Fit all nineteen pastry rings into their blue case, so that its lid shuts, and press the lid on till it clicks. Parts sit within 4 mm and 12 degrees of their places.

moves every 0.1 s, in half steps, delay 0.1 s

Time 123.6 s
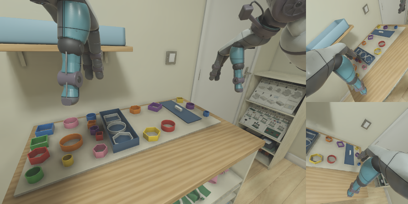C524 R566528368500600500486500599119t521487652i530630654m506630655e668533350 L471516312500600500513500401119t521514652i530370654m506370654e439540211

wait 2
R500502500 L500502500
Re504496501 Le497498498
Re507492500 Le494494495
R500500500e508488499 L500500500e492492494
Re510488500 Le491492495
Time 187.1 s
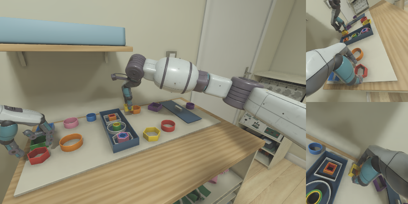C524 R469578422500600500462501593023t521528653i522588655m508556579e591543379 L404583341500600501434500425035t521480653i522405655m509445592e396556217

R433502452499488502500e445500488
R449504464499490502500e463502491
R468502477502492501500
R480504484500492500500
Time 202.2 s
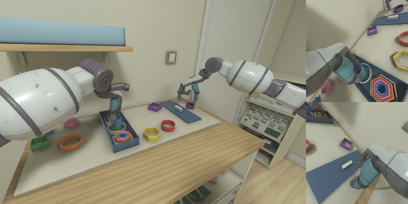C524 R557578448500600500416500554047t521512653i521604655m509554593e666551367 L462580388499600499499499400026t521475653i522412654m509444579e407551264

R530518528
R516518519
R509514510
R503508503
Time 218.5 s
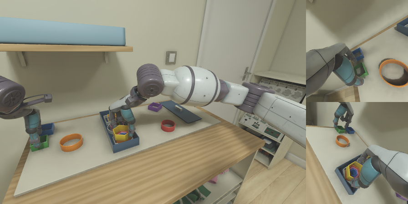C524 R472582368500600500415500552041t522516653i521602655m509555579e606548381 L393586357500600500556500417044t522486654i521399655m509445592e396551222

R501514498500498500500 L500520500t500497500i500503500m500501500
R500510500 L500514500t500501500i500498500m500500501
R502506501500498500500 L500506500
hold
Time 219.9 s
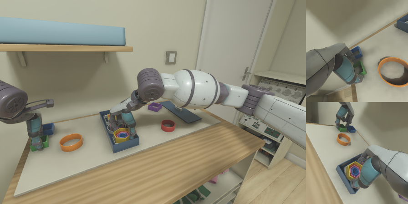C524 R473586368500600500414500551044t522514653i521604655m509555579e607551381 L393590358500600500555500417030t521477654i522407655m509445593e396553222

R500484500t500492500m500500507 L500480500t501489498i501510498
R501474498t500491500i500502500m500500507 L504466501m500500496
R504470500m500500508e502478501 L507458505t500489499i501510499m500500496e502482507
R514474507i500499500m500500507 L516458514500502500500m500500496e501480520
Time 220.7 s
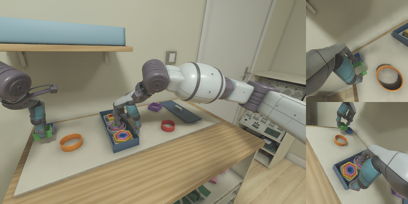C524 R478579371500600500414500552054t521506653i521608655m509554592e612547381 L398579362500600500554500416029t521477653i522409655m509446584e396549228

R580500544500502500500e586502493 L579498570m500500496e515494576
R583500546e587502489 L582498573500502500500e519496582
R583500546498502499500e586504487 L582498573500502500500e523500583
R582500543e585504482 L582500573500504500500t501490498m500498499e525498584
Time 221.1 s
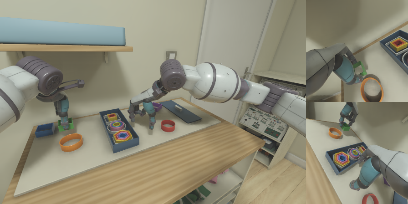C524 R494579379500600501415500553053t521508653i521608655m509554592e629548380 L414578376500600500553500415029t521477653i522409655m509446580e399548243

R581500545500502500500e582504481 L583500571e530498586
R581502545e580504479 L583500571502502501500e533498583
R580504542e575506476 L583500571502502501500e537496584
R566508535498502499500e563506479 L579500570502504501500e539496580
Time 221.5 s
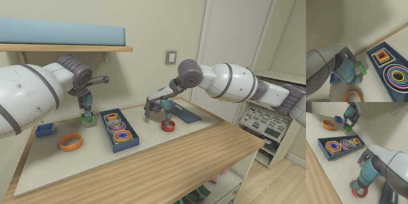C524 R509579388500600500416500554053t521508653i521608655m509554593e646549375 L428578389501600500551499414030t521477653i522409655m509444579e405548261

R552514528e547506481 L574502566e539496574
R534516519 L559502554500502500500
R519514511500502500500 L545502540500502500500
R509512503 L531504526502504501500
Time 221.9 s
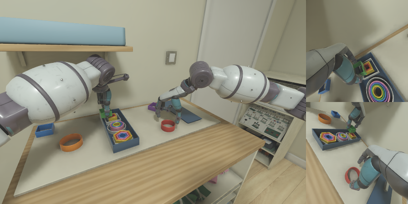C524 R522581394500600500416500554053t521508653i521608655m509554593e657550371 L444578403500600500550500413030t521477653i522409655m509444579e413547276

R504506501 L518506515
L510504508
R500502500 L503502503
hold
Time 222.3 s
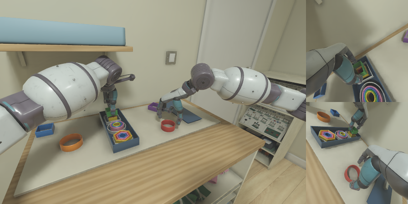C524 R523583395500600500417500555053t521508653i521608655m509554593e658551371 L450579408500600500548500412030t521477653i522409655m509444579e416548281

L500500500
hold
hold
R500504500 L499506502
R499508502 L497514501498500499500
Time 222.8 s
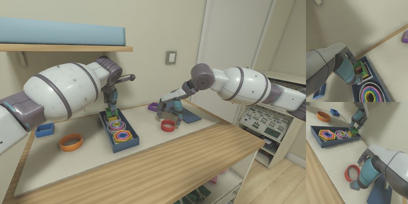C524 R523583395500600500417500555053t521508653i521608655m509554593e658551371 L450579408500600501548501412030t521477653i522409655m509444579e416548281

R499512502 L497518501
R499512502 L499518502
R500516500 L500522500
R500518500 L500524500500498500500
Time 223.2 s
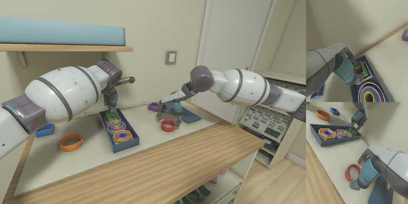C524 R523586396500600500417500555053t521508653i521608655m509554593e658552371 L450583409500600500548500412030t521477653i522409655m509444579e416550281

R500518500 L498522499
R500514500500498500500 L500516500500498500500e500502500
L500510500e500498500
hold
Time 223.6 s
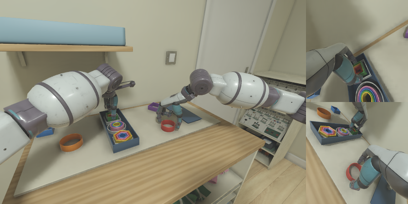C524 R523589396500600500416500555053t521508653i521608655m509554593e659554370 L450587409500600500549500413030t521477653i522409655m509444579e416552281

hold
hold
R500502500t500503500i500497500 Lt501495499i501505499
Rt500507500i500494500 L500502500t501500500i500501500
R500502500t500505500i500496500 Lt500501500i500499500
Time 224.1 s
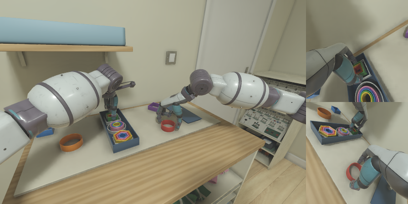C524 R523589396500600500416500554051t521509653i521606655m509554593e659554370 L450587409500600500549500413030t522477653i522409655m509444579e416551281

Rt500505500i500496500
Rt500499500i500495500 Lt499500500i500499500
R500498500t500501500i500499500 L500500500t500501500i500499500
R500490500t500505500i501495500m500500499 L500490500t500505500i500494500m500500501
R500478500t500511500i501493500m500499496 L498480499t500506500i500492500m500501506
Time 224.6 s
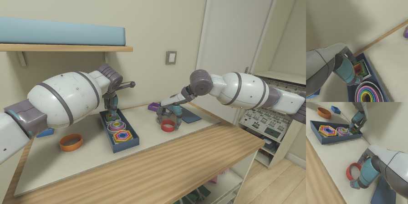C524 R523589396500600500416500554045t521512653i521602655m509554593e659554370 L450587409500600500549500413033t521479653i522408655m509444579e416552281

R498462499t500511499i501491499 L498466499t500504500i500494500m500500507
R492452499t501512499i501489499m500500496 L497462497t500501500i500498500m500500507
R479454499m500500496e474476512 L486468493m500500507
R463462495m500500496e462476516 L469480486m500501506e487486483
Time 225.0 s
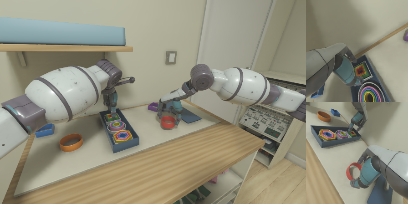C524 R523582396500600500416500554042t521515653i521601655m509553589e658551371 L450581408500600500549500413041t521484653i522401655m509444586e416549281

R443476494m500500496 L448492479m500501505e479490469
R426486492503498499500 L434494471
R411496488m500500496 L420502464500502500500
R402498489500498500500 L409502458
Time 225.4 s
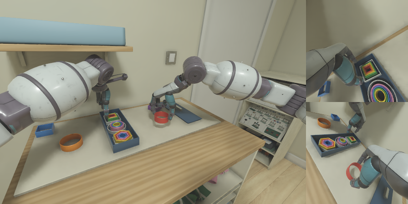C524 R512577394500600500416500554042t522515653i521601654m509554584e647548375 L441579404500600500549500413040t521483653i522401655m509445592e413548275

R397500490e403494522 L403500456e468500437
R398500488t500511499m500501498e402490517 L403500456m500500501e472496443
R398498488502498501500e402492513 L405498456e475500442
R398502488e403496509 L405500456500502500500e479504447
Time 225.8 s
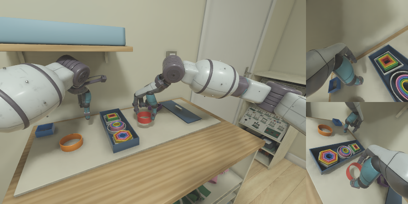C524 R491576392501600499415501553042t522515653i521601654m509554581e626547380 L421579396500600500548500412040t521483653i522401655m509446592e406548263

R400502489m500501499e405496503 L403500456e480502446
R404504488e411498499 L405502456e481502448
R421506490501498503500e427500496 L409502458e483502453
R441510493 L413506459e486502457
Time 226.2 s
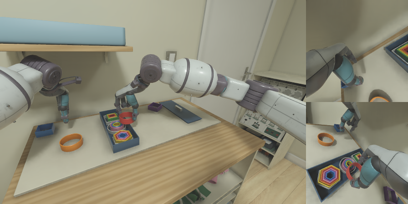C524 R473577390501600500415501552043t522515653i521601654m509555579e606546381 L404579388500600500547500412040t521483653i522401655m509446593e402549251

R462510499 L427508467
R477510498 L445512475
R487506500502498501500 L465514485499502502500
R496506499 L478516490
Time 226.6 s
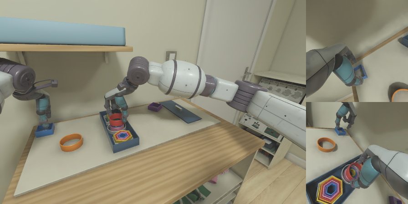C524 R461579389500600500414500552043t522515653i521601654m509555579e597547380 L386580380500600500547500412040t521483653i522401655m509446593e399550244

R500504500 L488512493
L495508496
L500504500
hold
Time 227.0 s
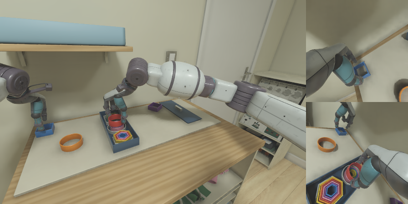C524 R461580389500600501414500551043t522515653i521601654m509555579e597547380 L383583378500600500547500412040t521483653i522401655m509446593e399551242

hold
hold
R501502498499500502500 L500504500t500504500i500496500
R503506497 L501510503501502498500t500505500i500495500
R503512497 L503512503
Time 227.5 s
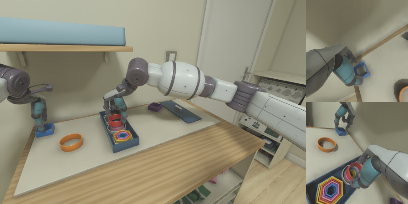C524 R461580389500600500414500551043t522515653i521601654m509555579e597547380 L383583378500600500547500412040t521484653i522400655m509446593e399551242

R501518498 L503512503
R498522499 L501516503500502500500
R497524501 L500520500
R497522501 L500518500
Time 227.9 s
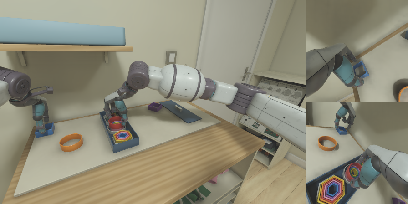C524 R461583388500600500414499551043t522515653i521601654m509555579e598549380 L383586379500600500546500411047t521488653i522396655m509446593e399552243

R497516501 L500512500
R499508502 L500508500
hold
hold
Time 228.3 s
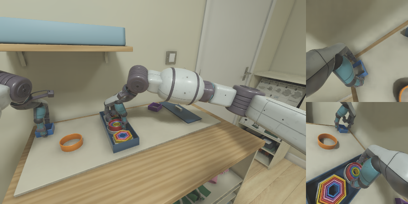C524 R460586389500600500414500551043t522515653i521601654m509555579e598551380 L383589379500600500545500411047t521488653i522396655m509446593e399554242

hold
R500502500t500505500i501494500 Lt500495500i500503500
Rt500499500i500499500 L500502500t500493500i500507500
Ri500501500 Li500510500
Lt500495500i500505500
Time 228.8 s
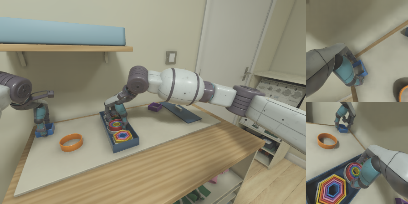C524 R461587389499600500414499551045t522513653i522602655m509555579e598552380 L383589379500600500545500411040t521483653i522401655m509446593e399554242

Rt500499500i500501500 Lt500496500i500505500
Ri500501500 L500498500t500498500i500502500
R500490500t500495500i500505500m500500501 L500490500t500495500i500506499m500500497
R500480500t500492500i500508500m500499506e500482500 L500480500t501491499i501510499m500501496
R500466500t500490500i500510500m500500507 L502468501t501490499
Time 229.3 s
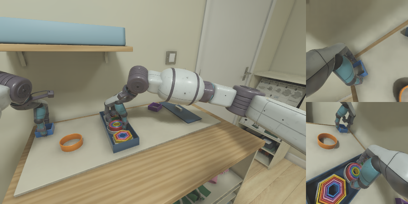C524 R461587389500600500414499551047t522512653i521604655m509555579e598551380 L383589379500600500545500411037t521481653i521404655m509446593e399554242

R503462503t500493500i500506500m500500507 L508460503t501488499i501511499m500500496
R510468512498500499500m500500507 L518462509m500500496
R520480527m500499506 L531468516500498500500m500500496e504482518
R535492545m500499505 L551478523m500500496e506484525
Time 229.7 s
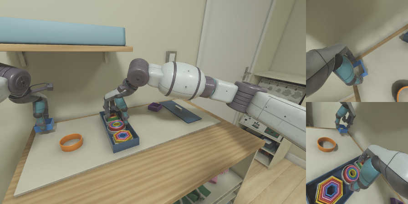C524 R461580389499600500414499551061t522503653i521613655m509555587e598547380 L384583379501600500545500411035t521481653i521405655m509446588e399551244

R547498558m500500503 L567488531e509492529
R558502573 L582494537m500500496e511496538
R564500581 L589498541e514496543
R566502586 L594500541m500500496e516498549
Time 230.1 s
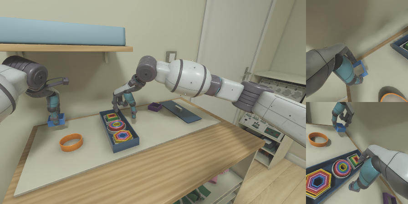C524 R470578401500600500414500551062t522502653i521613655m509554593e606547381 L398579385501600500546500411035t521480653i521405655m509446583e401549249

R568500587 L594500541500498500500e518498549
R569500585 L593500543e521500553
R569500585 L595500542m500498499e523498553
R568500587 L593500543e526498557
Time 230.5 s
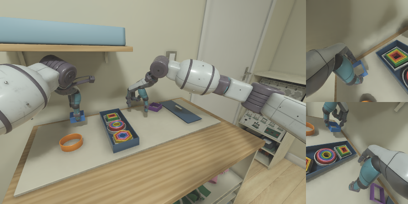C524 R484578418500600499414500551062t522502653i521613655m509554593e616549381 L417579394500600500547500412035t521480653i521405655m509446579e405549260

R566502586 L594500541e528496557
R565504584 L592502540e531496560
R560506575501498498500 L586500538500498500500e532496559
R551510564 L571500533e529496549
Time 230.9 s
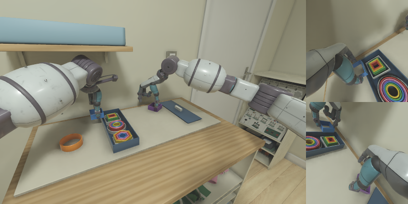C524 R498579436500600499414500551062t522502653i521613655m509554593e623550380 L436579402500600500547500412036t521480653i521405655m509444579e411548272

R538512548 L555500525
R525514531 L535502515
R515516518 L522504510
R507512511 L511502506
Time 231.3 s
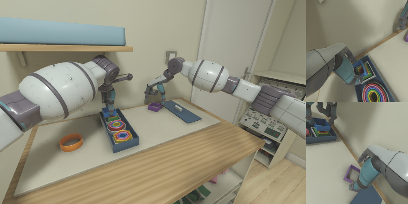C524 R507581447500600499413501550062t522502653i521613655m509554593e626551380 L449579408500600500548500412036t521480653i521405655m509444579e416548280

R502508505
L500500500
hold
hold
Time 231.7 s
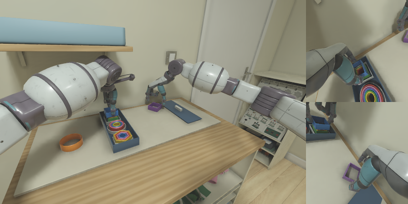C524 R508583448500600500413500550062t522502653i521613655m509554593e626552380 L450579408500600500548500412036t521480653i521405655m509444579e416548281

R501506503t500504500i500496500 L502508501
R501510503t500502500i500498500 L503514503499498502500
R499512502t500506501i500495501m500500498 L503516503
R499512502500498500500t500503500i500498500m499500500 L501514503
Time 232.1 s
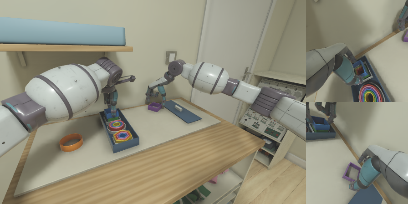C524 R508584448500600500413500550058t522504653i521611655m509554593e626552380 L450581409500600500548500413036t521480653i521405655m509444579e417549281

R500516500i500498500m500499500 L500518500
R500518500t500505500i501495500m500500499 L500522500
R500518500t500501500i500500499m500500501 L500520500
R500514500 L500514500
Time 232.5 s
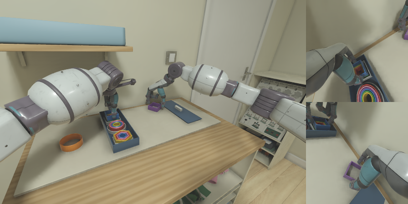C524 R508587449500600500413500549051t522509653i522607655m508554592e626554380 L450585409500600500549500413036t521480653i521405655m509444579e417550282

Ri499502500m500500501 L500508500
hold
hold
hold
R500502500t499501500i500499500 Lt500492499i501509499
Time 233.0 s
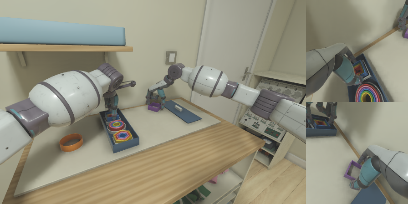C524 R508589449500600500413500549053t522508653i521608655m508554593e627555380 L450586409500600500549500413036t521480653i521405655m509444579e417552281

Rt499505500i500496500 L500502500t500497500i500503500
R500502500t499508500i500492500 Lt500501500i500499500
Rt500511500i500490500
Rt500501500i500498500 Lt500501500i500499500
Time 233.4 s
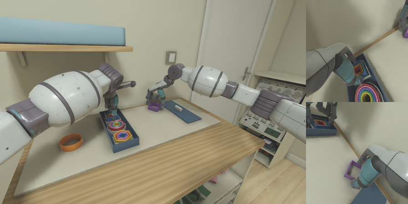C524 R508589449500600500413500549045t521513653i521603655m508554593e627555380 L450587409500600500549500413038t521482653i521404655m509444579e417552281

R500498500t501505500i501496500m500500498 L500498500t500501500i500499500
R500490500t501508499i502492499m500499496 L500490500t500503500i500497500e497486497
R500480500t500510499i501490499e502486501 L500480500t500506500i500493500m500501504e499484497
R498468499t500511499i501489499m500500496e497478501 L501470498500502500500t500504500i500495500m500502508
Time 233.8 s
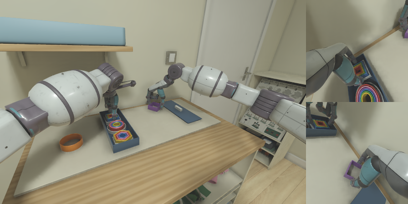C524 R508588449500600500413500549040t522516653i522600655m508554590e627555380 L450586409499600500549500413041t521484653i521402655m509444579e417551281

R493458495502502501500t500511499i501489499m500500496 L500466496500504500500m500502509
R483462487500508500500m500500496 L492472486500508500500m500501509
R473468481500512500500m500500496 L484482473500512500500m500500506
R455478471500514500500m501500496 L474492456500516500500m500499504
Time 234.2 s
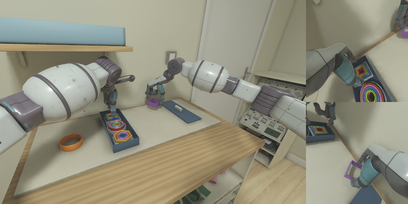C524 R506580447500600500415500552040t521516653i522600654m508554586e626551380 L450580407499600500545500411045t521487653i521397655m509446589e416548280

R439488458500516500500 L466498443501520498500m500499502
R427496450500518500500t501511499m500500496e458486504 L460500430501522498500e456506418
R422498446500518500500e452484504 L454502421501522498500e457504409
R419498442502518501500e448486502 L455500419498522499500
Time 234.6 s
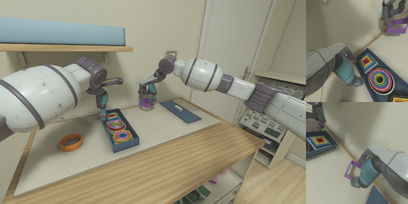C524 R495578440500600499421500561040t521516653i522600654m509554582e619548381 L444579397499600500534501406045t521487653i521397655m509445592e408549267

R419500442502518501500m500502498e437488502 L455500419498520499500m500500501
R420500445500518500500e432490500 L454500421499520497500
R420500445500516500500e430488498 L454500421499522497500
R418498444500516500500 L453504419499522497500
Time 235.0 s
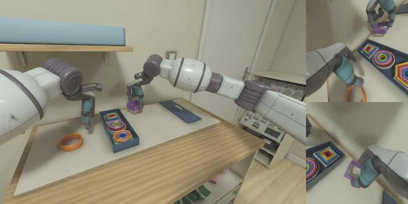C524 R478578428500600500429500571041t521516653i522600654m509555579e607546381 L435579380499600501519501402045t521487653i521397655m509445593e401550249

R419498442501518498500 L456506422499522497500
R420500445503518499500 L462510435498520499500
R423502448502518501500e424488487 L471512451498520499500
R437502457500518500500e433486486 L480516467498516499500
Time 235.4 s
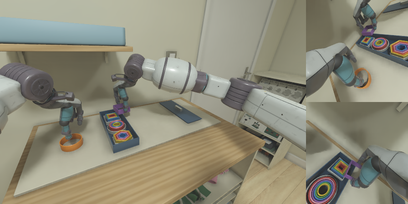C524 R459578415500600500440500580041t521516653i522600654m509556578e591544379 L425580363499600501502501400045t521487653i521397655m509445593e397552231

R452502467500516500500e447488487 L488516481499512497500
R468502477502512501500 L495514490
R481502487502510501500 L500510496500504500500
R492502493
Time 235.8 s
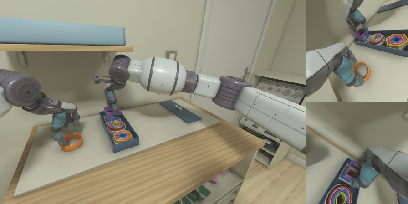C524 R450579409500600500449500586041t521516653i522600654m509556578e580542377 L423583360500600500495500400045t521487653i521397655m509445593e396553225

R497502497500502500500
hold
hold
hold
R502506501500502500500 L500504500t500503500i500496500
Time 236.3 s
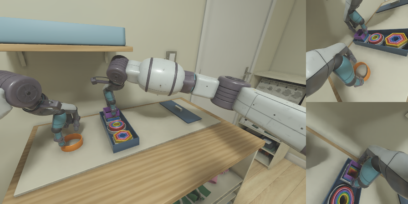C524 R449579408500600500451500587041t521516653i522600654m509556578e578542376 L423584360500600500494500400045t521487653i521397655m509445593e396553225

R504512501 L500508500498498499500t500507500i500493500
R504514501 L500512500t500510500i500490500
R502510501 L499512502t500509500i500492500
R500512500500502500500 L500516500
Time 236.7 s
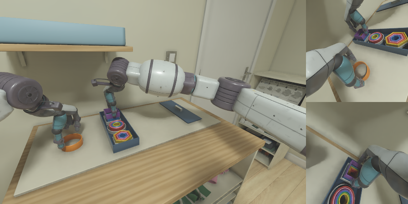C524 R450581409500600500451500587041t521516653i522600654m509556578e578543377 L423585360500600500495500400057t521495653i521389655m509445593e396554225

R498512499 L500518500
R498512499 L500518500
R498510499 L500514500
hold
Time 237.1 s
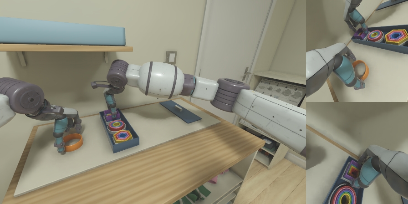C524 R450583409500600500452500588041t521516653i522600654m509556578e578544377 L423588360500600500495500400062t521498653i521386655m509445593e396555225

R500502500 L500502500
hold
hold
R500502500t501508500i500492500 L500502500t500499500
Rt500503500i500497500 Lt500495500i500504500
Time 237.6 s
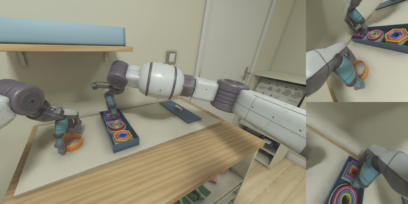C524 R450584409500600500452500588041t521516653i522600654m509556578e578545377 L423589360500600500495500400062t521499653i521386655m509445593e396555224

Rt500499500i500501500 Lt500492500i500507500
Lt500489500i500510500
Rt500499500i500501500 Lt500498500i500501500
Rt500499500 Lt501495500i501504500m500500497
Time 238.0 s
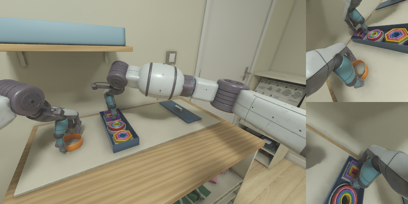C524 R450584409500600500452500588043t521515653i521601655m509556578e578545377 L423590360500600500495500400052t521491653i521393655m509445593e396556224

R500494500t500497500i500503500 Lt500492500i501508500m500501496
R500486500t500494500i500505500m500499504 L500498500t500490500i501510500
R502476501t500495500m500498508 L500490500t500489500i501511500m500500496
R506472500t500497500m500499510 L500478500t501489500m500500496e499486502
